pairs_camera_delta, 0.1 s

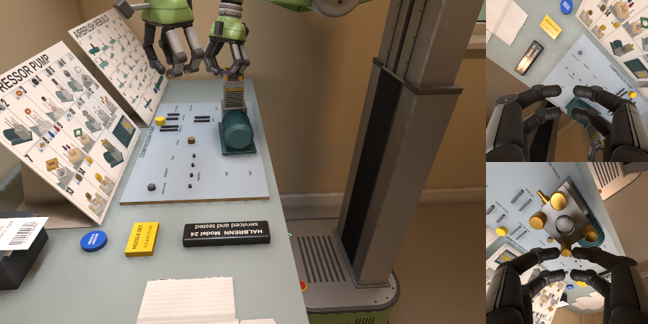R -54 -229 863, -14 93 34, 85 28 -44, 15, tips 19 -17 130, 18 15 131, -18 12 130, -18 -10 130. L -130 -167 610, 0 84 55, -69 -40 61, 15, tips 19 15 131, 18 -16 131, -18 -15 130, -18 15 130. Base. Camera 1278, 0 -84 -55

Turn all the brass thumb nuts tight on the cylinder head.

R: position x=+0 y=+0 z=+0 rotation rx=+0.0 ry=+0.5 rz=+0.4 grip=+1 thumb thumb_x=+0 thumb_y=+0 thumb_z=+0 index index_x=+0 index_y=+1 index_z=+0 middle middle_x=+0 middle_y=-5 middle_z=+0 ring ring_x=+0 ring_y=+5 ring_z=+0 | L: position x=+0 y=+0 z=+0 thumb thumb_x=+0 thumb_y=+0 thumb_z=+0 index index_x=+0 index_y=+0 index_z=+0 middle middle_x=+0 middle_y=+1 middle_z=+0 ring ring_x=+0 ring_y=+0 ring_z=+0
